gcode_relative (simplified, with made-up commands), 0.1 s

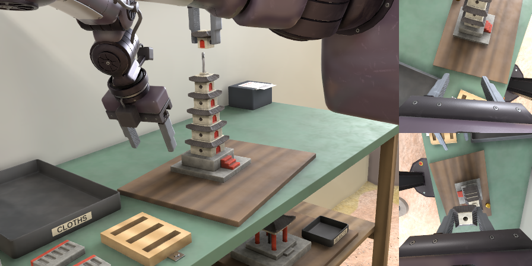R 498 10 1140, 0 0 -100, 99 15 0, 44. L 449 198 966, 18 -38 -91, -90 -43 1, 69. Base. Camera -252 654 1249, 74 -60 -31, -64 -76 -5

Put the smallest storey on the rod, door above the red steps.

T1 G91 G1 X4.3 Y-2.1 Z0.3 A-0.1 B-0.3 C4.2 S39.8
T2 G91 G1 X0.3 Y0.4 Z0.0
